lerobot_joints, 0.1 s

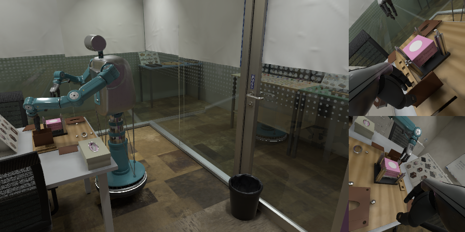R joints 21 53 -12 126 66 -77 -6, 418 -249 951, 0 0 -100, 71 71 0, 17, tips 15 24 124, 15 69 125, 6 44 74. L joints 65 13 -44 46 70 -82 -71, 581 135 861, -1 13 -99, -1 99 13, 22, tips 15 -29 124, 21 -65 126, 4 -65 125. Torso joints 318. Base. Camera 530 2005 1517, -45 -82 -34, -87 49 -2
{"right_j1.pos": 21.5, "right_j2.pos": 52.7, "right_j3.pos": -12.5, "right_j4.pos": 126.0, "right_j5.pos": 65.9, "right_j6.pos": -77.3, "right_j7.pos": -5.7, "right_grip.pos": 18, "right_thumb_x.pos": 15.1, "right_thumb_y.pos": 24.1, "right_thumb_z.pos": 124.3, "right_index_x.pos": 15.5, "right_index_y.pos": 69.1, "right_index_z.pos": 125.4, "right_middle_x.pos": 6.3, "right_middle_y.pos": 43.7, "right_middle_z.pos": 74.3, "left_j1.pos": 65.2, "left_j2.pos": 12.8, "left_j3.pos": -43.6, "left_j4.pos": 46.3, "left_j5.pos": 70.1, "left_j6.pos": -82.3, "left_j7.pos": -71.2, "left_grip.pos": 23, "left_thumb_x.pos": 15.3, "left_thumb_y.pos": -28.5, "left_thumb_z.pos": 124.5, "left_index_x.pos": 20.8, "left_index_y.pos": -65.5, "left_index_z.pos": 125.9, "left_middle_x.pos": 4.2, "left_middle_y.pos": -65.5, "left_middle_z.pos": 125.0, "t1.pos": 318.4, "forward.pos": 0.0, "left.pos": 0.0, "turn_left.pos": 0.0}

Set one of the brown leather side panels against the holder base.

{"right_j1.pos": 21.5, "right_j2.pos": 52.7, "right_j3.pos": -12.5, "right_j4.pos": 126.0, "right_j5.pos": 65.9, "right_j6.pos": -77.2, "right_j7.pos": -5.7, "right_grip.pos": 18, "right_thumb_x.pos": 15.3, "right_thumb_y.pos": 23.5, "right_thumb_z.pos": 124.2, "right_index_x.pos": 15.4, "right_index_y.pos": 68.8, "right_index_z.pos": 125.3, "right_middle_x.pos": 6.3, "right_middle_y.pos": 43.9, "right_middle_z.pos": 74.5, "left_j1.pos": 64.7, "left_j2.pos": 12.7, "left_j3.pos": -43.6, "left_j4.pos": 46.1, "left_j5.pos": 70.0, "left_j6.pos": -81.8, "left_j7.pos": -71.6, "left_grip.pos": 23, "left_thumb_x.pos": 15.4, "left_thumb_y.pos": -28.2, "left_thumb_z.pos": 124.5, "left_index_x.pos": 20.8, "left_index_y.pos": -65.7, "left_index_z.pos": 125.9, "left_middle_x.pos": 4.1, "left_middle_y.pos": -65.9, "left_middle_z.pos": 124.4, "t1.pos": 318.4, "forward.pos": 0.0, "left.pos": 0.0, "turn_left.pos": 0.0}
